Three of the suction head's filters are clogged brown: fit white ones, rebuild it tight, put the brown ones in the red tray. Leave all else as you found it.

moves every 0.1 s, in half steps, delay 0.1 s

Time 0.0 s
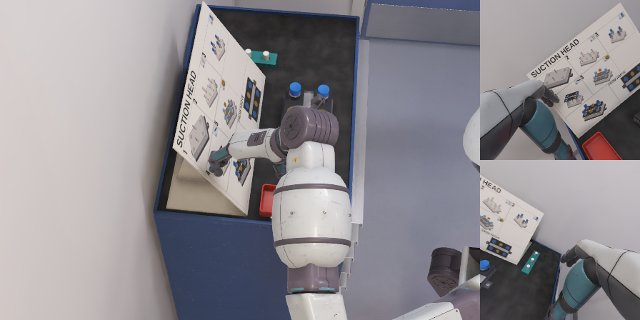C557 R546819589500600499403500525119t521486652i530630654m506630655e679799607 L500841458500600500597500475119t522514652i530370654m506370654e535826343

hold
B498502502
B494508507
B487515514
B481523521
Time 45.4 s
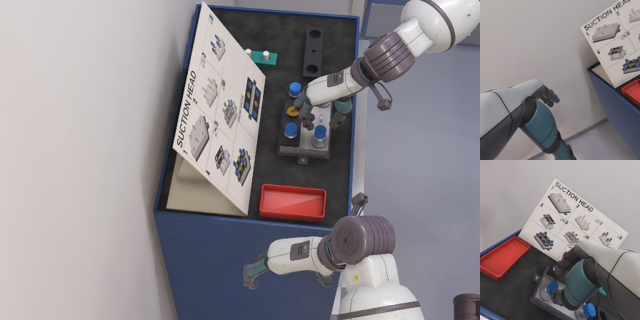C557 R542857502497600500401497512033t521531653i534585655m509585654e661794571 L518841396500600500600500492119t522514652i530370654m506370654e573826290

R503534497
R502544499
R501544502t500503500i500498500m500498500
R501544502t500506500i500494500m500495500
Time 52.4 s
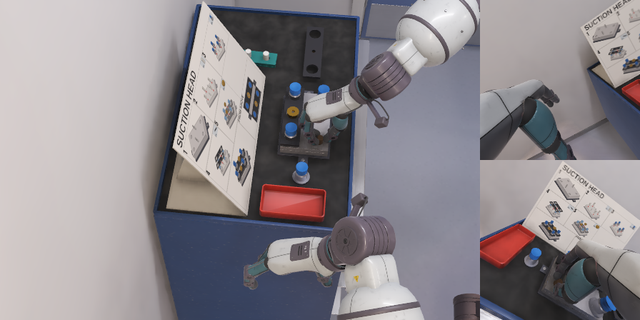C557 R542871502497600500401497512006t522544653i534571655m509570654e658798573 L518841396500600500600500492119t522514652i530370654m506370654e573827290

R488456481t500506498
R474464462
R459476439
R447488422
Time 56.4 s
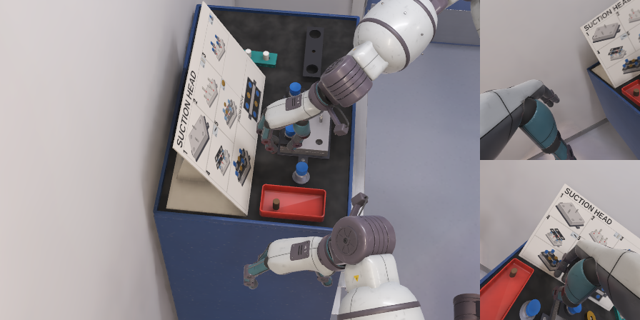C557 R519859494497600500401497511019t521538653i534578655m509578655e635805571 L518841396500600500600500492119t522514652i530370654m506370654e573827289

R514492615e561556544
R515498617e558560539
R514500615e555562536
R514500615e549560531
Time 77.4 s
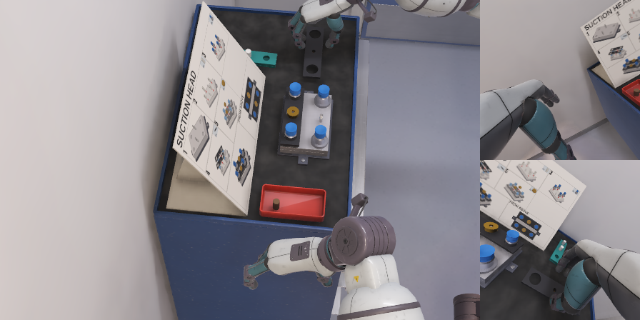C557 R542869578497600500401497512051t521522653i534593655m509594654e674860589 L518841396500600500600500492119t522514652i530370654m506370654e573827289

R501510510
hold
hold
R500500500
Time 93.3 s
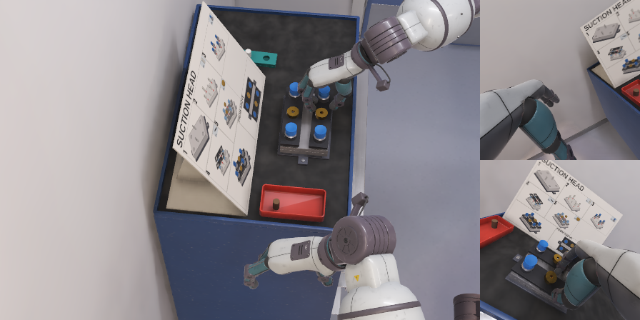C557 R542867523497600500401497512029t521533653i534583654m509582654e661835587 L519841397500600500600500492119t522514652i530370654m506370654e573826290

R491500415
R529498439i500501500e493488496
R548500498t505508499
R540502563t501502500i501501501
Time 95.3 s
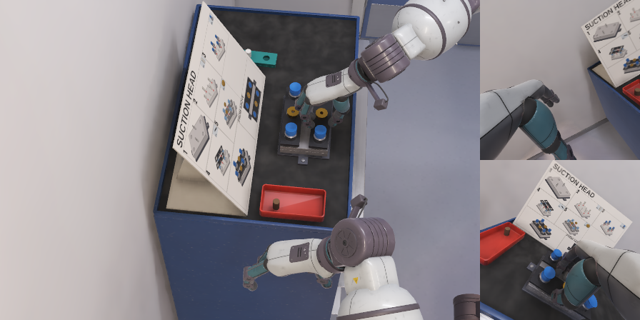C557 R545867512497600501401497511031t522533653i534582655m509587656e659830585 L518842395500600500600500493119t522514652i530370654m506370654e573827289

R512502586
R472504561t499499500m499489497
R456504505i498491499m500496499
R461500439m500499500
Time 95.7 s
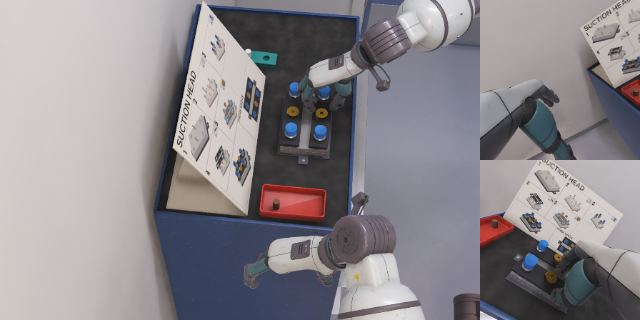C557 R542868523497600500401498512029t521533653i534583655m509582654e662834587 L519841397500600500600500492119t522514652i530370654m506370654e573826290

R491498417i500499500e459436481
R530498441t507506500e493492498
R546500501t505508500e529546514
R538502564t501502500
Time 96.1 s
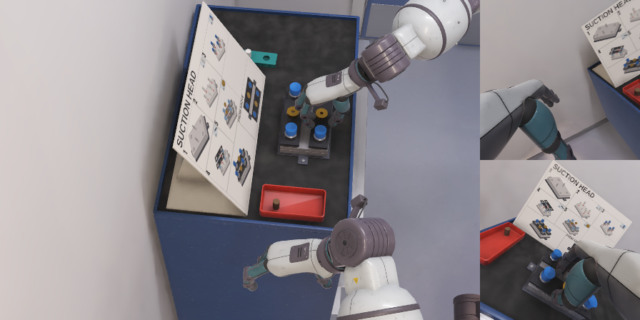C557 R545868512497600501401497511031t522533653i534582655m509587656e659830585 L518842395500600500600500493119t522514652i530370654m506370654e573827289

R510502587
R474504560m499489497
R457504505m500497499
R461500439i499497499
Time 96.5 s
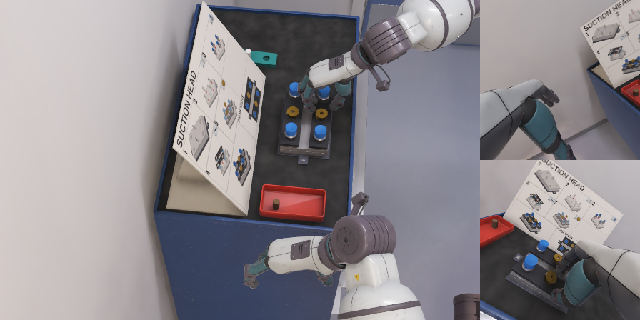C557 R542868523497600500401497512028t522534653i534583655m509582654e662835587 L519841397500600500600500492119t522514652i530370654m506370654e573827290

R491498417m500501500
R530498441i500501500
R546500499t505507499i500501500
R538502564t501502500
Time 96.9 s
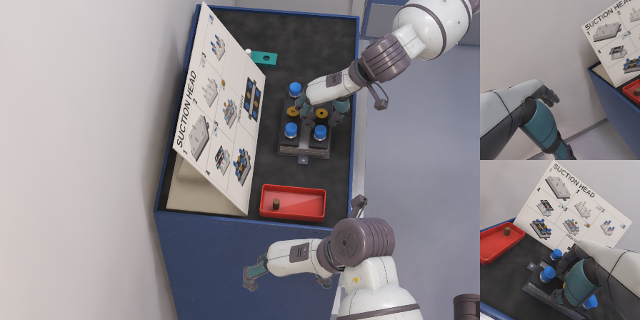C557 R545868512497600501401497511031t521533653i533583654m509587656e659829585 L518842395500600500600500493119t522514652i530370654m506370654e573827289

R510504587
R473504563m499489497
R458502527i498491499
R470498503m500499500
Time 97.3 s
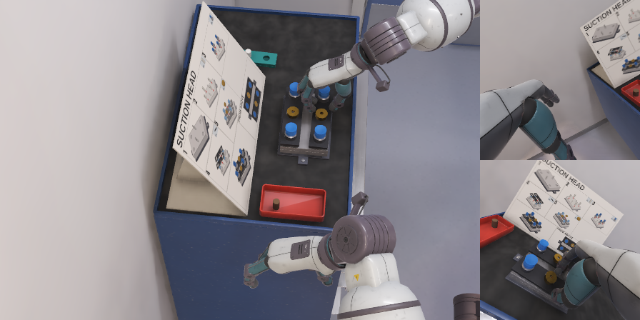C557 R542868524498600500401498512028t522534653i533583654m509582654e662835587 L518841397500600500600500492119t522514652i530370654m506370654e573827290

Ri500499500m500501501
hold
Ri500501500
hold
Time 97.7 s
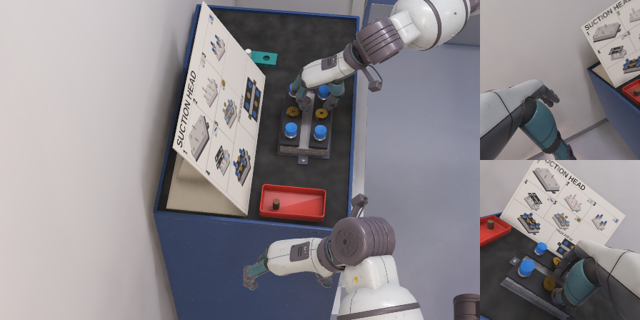C557 R541868524498600501401498512028t522534653i533582654m509583655e662834586 L518841396500600500600500492119t522514652i530370654m506370654e573827290

R498500494
R493500456
R492500419e459440483
R517498424
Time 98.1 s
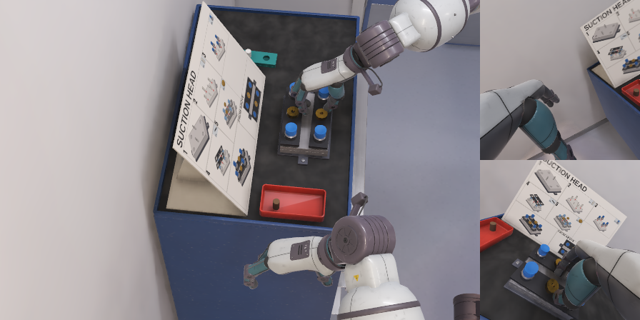C557 R540868517498600501401498512037t513526654i533583655m509583655e658828585 L518841397500600500600500492119t522514652i530370654m506370654e572826290

R542500460t510509499
R545502530t503504499
R527502584t500501500
R491504580t499499500m499491497
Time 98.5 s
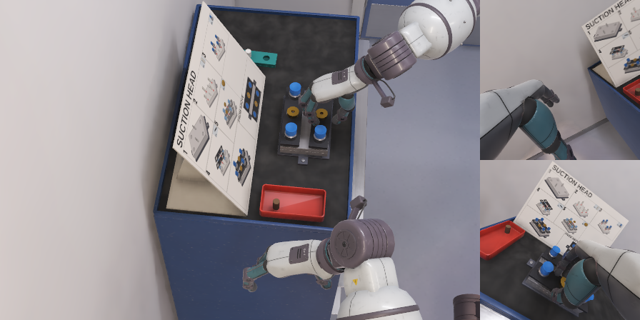C557 R546867518497600501401497511034t522534653i535589656m509589656e663837587 L518841395500600500600500493119t522514652i530370654m506370654e573827289

R460504539i498493499m500492497
R455502470i499493499m500498499
R472500416i500498500
R512498423m500501501
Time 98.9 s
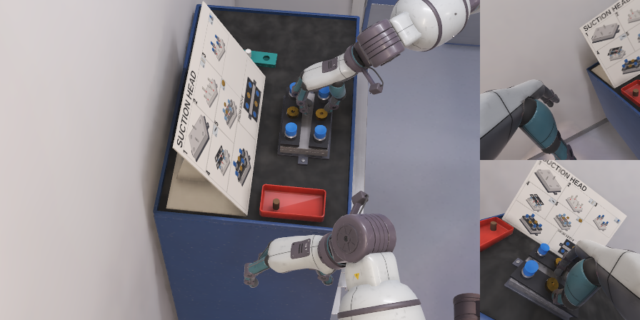C557 R540868517498600501401498512036t515525654i533582655m509582654e658827585 L518841397500600500600500492119t522514652i530370654m506370654e572826290

R543498464t508509500i500501500
R546500534498500501500t502504500
R527502584t500501500
R490506578m499491497
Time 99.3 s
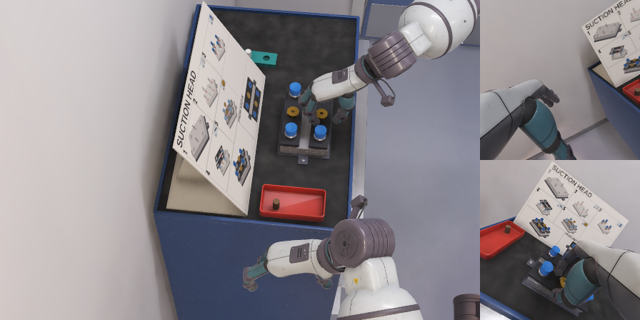C557 R546867518497600500401497511035t522534653i535589656m510588656e663836587 L518841395500600500600500493119t522514652i530370654m506370654e573827289

R461506537i498493499m499492498e484488496
R455502470i499493499m500499500e456438484
R473500418i500498500e447422478
R512498423
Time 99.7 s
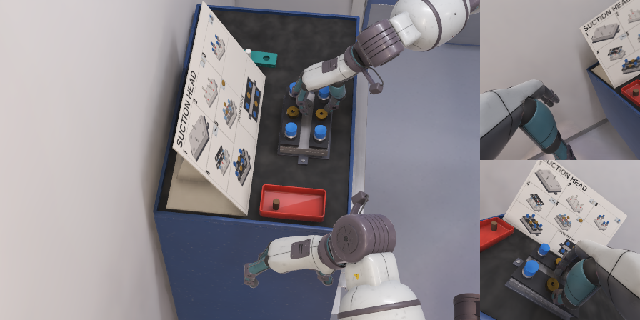C557 R540868517499600500401499511036t514525654i533582655m509582655e658828585 L518841397500600500600500492119t522514652i530370654m506370654e572826290

R543498464t508509499i500501500
R546502534
R527502584t501501500
R490504578m498490497
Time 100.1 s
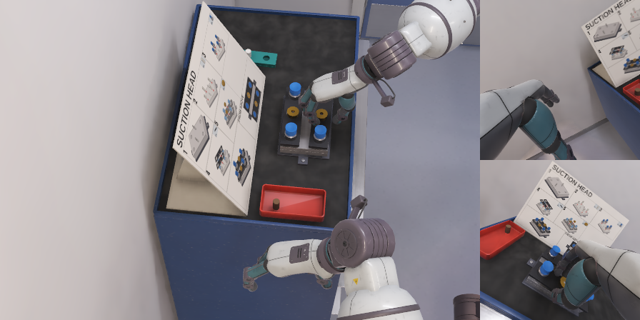C557 R546868518497600500401497511035t522534653i535590656m510589656e663836587 L518841395500600500600500493119t522514652i530370654m506370654e573826289

R459504537t499499500i498492499m499491497
R455502470i499493499m500499499
R473500418i500498500m500501500
R512498423
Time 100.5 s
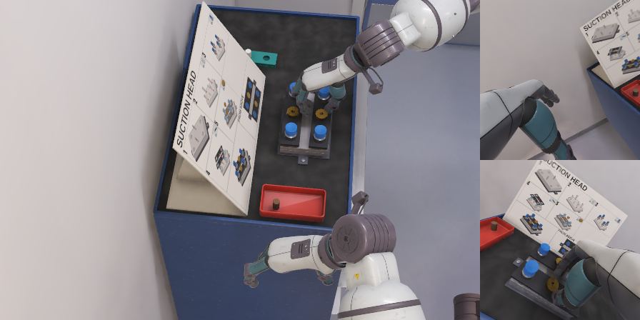C557 R540868517499600500401499511036t515525653i534582655m509582654e658827585 L518841397500600500600500492119t522514652i530370654m506370654e572826290

R543498464t508509500i500501500
R546500534t503504500
R527502584t501501500
R490506578m499491498
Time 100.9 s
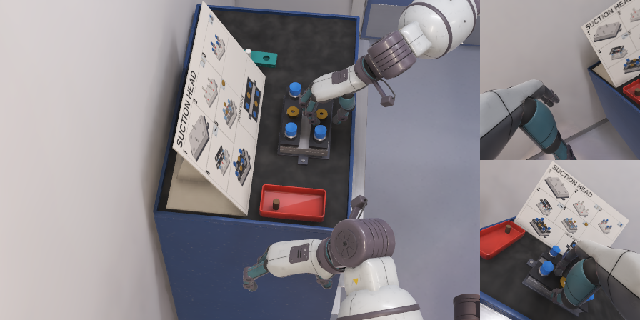C557 R546867518497600500401497510034t522534653i536587655m509589656e663836587 L518841395500600500600500493119t522514652i530370654m506370654e573826289

R459506546t499500500m499491498e487492498
R460504514i498493499m500498500e477474494
Ri500498500
R498498499m500502500
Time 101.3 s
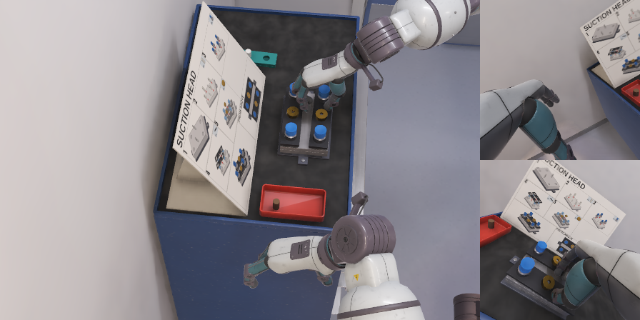C557 R541868524498600500401498511028t521533653i533582655m509581654e662834587 L518841396500600500600500492119t522514652i530370654m506370654e573826290

Ri500501500m500501500
hold
hold
hold
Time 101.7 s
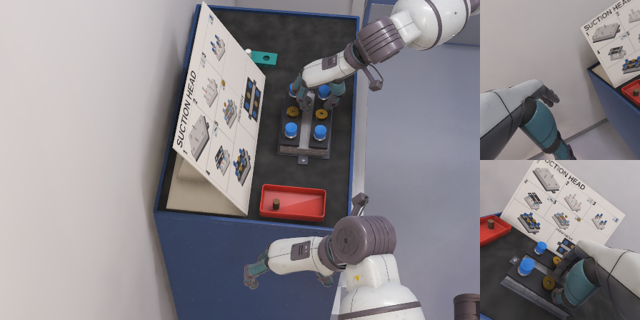C557 R541868524498600500401498511029t521533653i533583655m509583654e662834587 L518841396500600500600500492119t522514652i530370654m506370654e573826290

R498502501
hold
hold
R500500500
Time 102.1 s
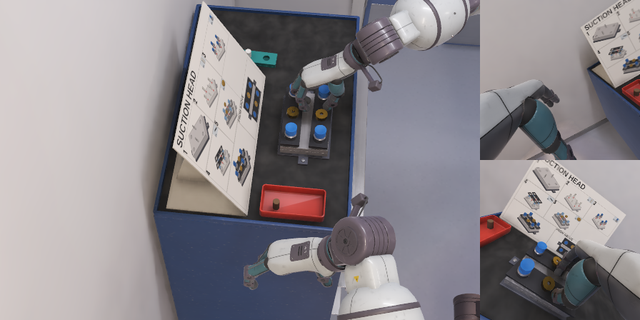C557 R541869524498600500401498511029t521533653i533583655m509583654e662834587 L518841396500600500600500492119t522514652i530370654m506370654e573826289

hold
R497500478
R491500436
R502498418t501500500
R531498436t509504500
